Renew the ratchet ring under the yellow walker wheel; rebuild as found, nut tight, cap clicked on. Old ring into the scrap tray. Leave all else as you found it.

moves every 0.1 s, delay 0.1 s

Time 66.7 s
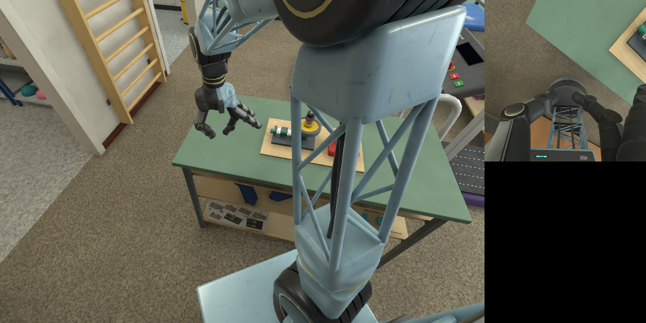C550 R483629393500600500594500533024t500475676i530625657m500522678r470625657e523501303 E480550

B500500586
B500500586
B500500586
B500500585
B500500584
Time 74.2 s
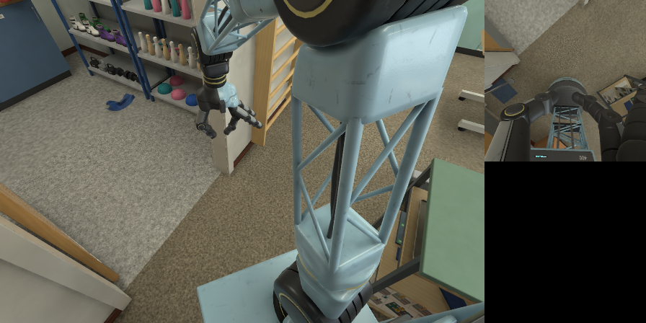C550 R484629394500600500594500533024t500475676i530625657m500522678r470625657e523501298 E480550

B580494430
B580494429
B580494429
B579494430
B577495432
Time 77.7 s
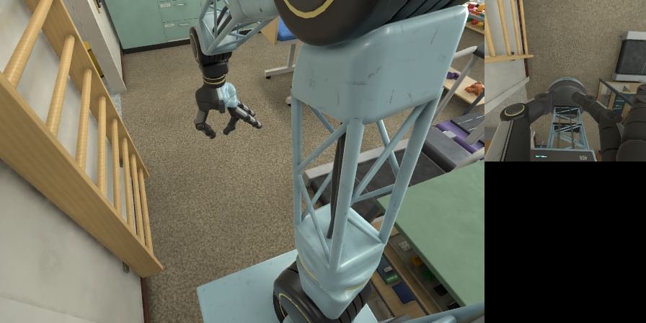C550 R483629394500600500594500533024t500475676i530625657m500522678r470625657e524501299 E480550

B575501501
B574501500
B571500499
B568500498
B564500499
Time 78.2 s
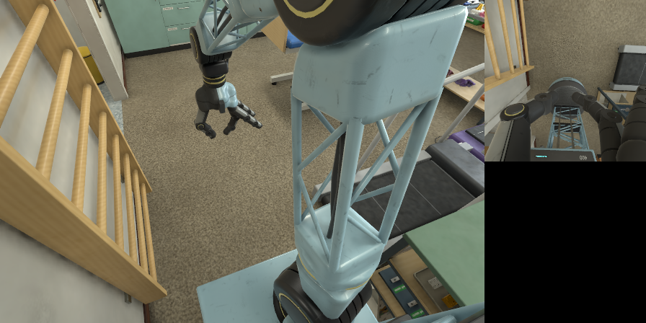C550 R483629394500600500594500533024t500475676i530625657m500522678r470625657e524501299 E480550

B558500500
B550500500
B542500500
B534500500
B524500500
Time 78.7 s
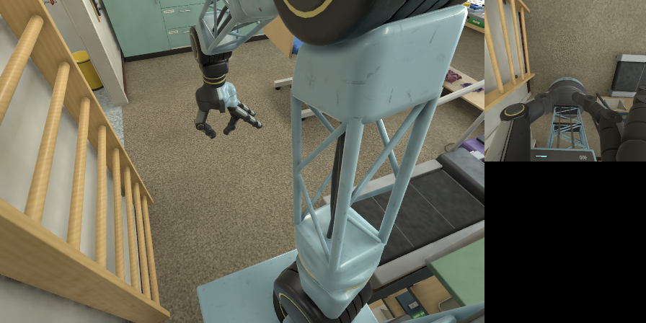C550 R483629394500600500594500533024t500475676i530625657m500522678r470625657e523501301 E480550

B514500500
hold
hold
hold
hold
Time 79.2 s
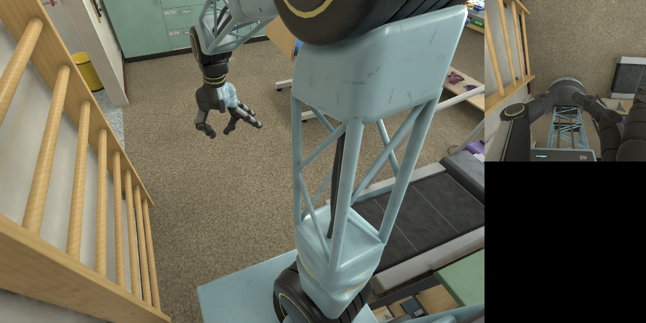C550 R483629394500600500594500533024t500475676i530625657m500522678r470625657e522501302 E480550

hold
B501500500
B504500500
B510500501
B518500500
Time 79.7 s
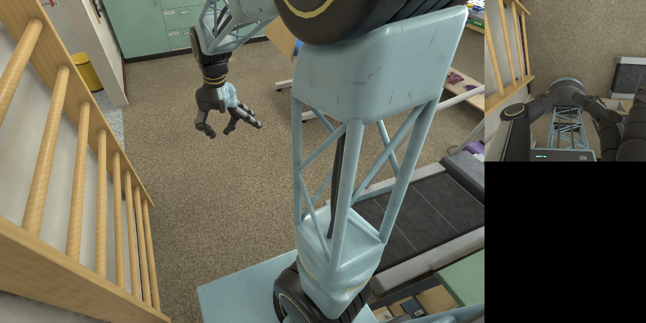C550 R483629394500600500594500533024t500475676i530625657m500522678r470625657e522501302 E480550

B525500501
B531500501
B536500501
B542500501
B548500500
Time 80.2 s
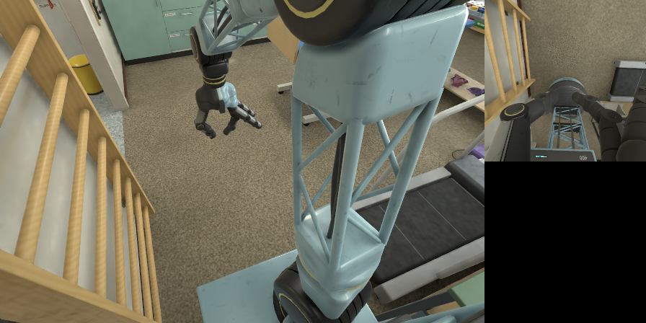C550 R483629394500600500594500533024t500475676i530625657m500522678r470625657e523501300 E480550

B554500500
B559500500
B563500501
B567500500
B570500500
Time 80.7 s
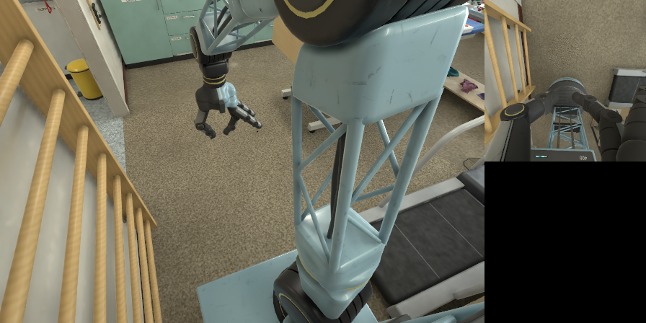C550 R483629394500600500594500533024t500475676i530625657m500522678r470625657e524501299 E480550

B573500500
B575500500
B577500500
B578500500
B579500500
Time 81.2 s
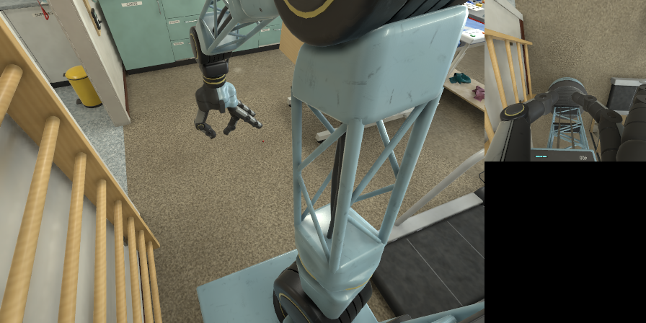C550 R483629394500600500594500533024t500475676i530625657m500522678r470625657e524501299 E480550

B579500500
B578500500
B577500500
B575500500
B573500500
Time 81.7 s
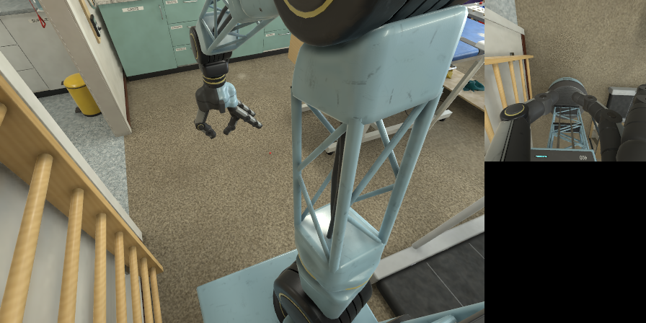C550 R483629394500600500594500533024t500475676i530625657m500522678r470625657e524501299 E480550

B570500500
B567500500
B563500500
B559500500
B554500500
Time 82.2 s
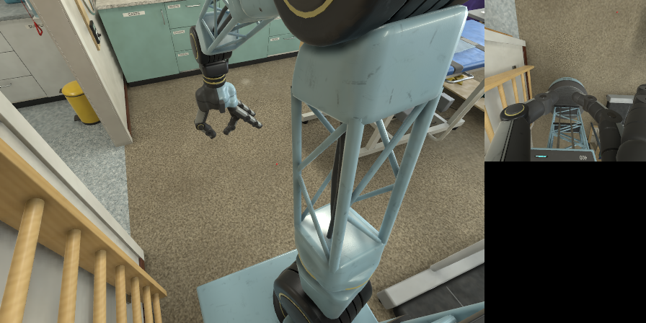C550 R483629394500600500594500533024t500475676i530625657m500522678r470625657e523501299 E480550

B549500500
B543500500
B538500500
B531500500
B525500500
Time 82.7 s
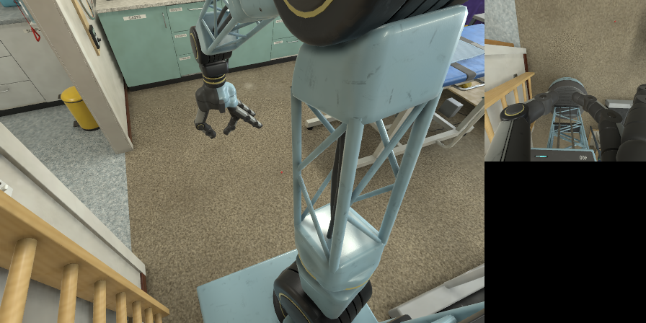C550 R483629394500600500594500533024t500475676i530625657m500522678r470625657e523501301 E480550

B518500500
B512500500
hold
B505500496
B511500491
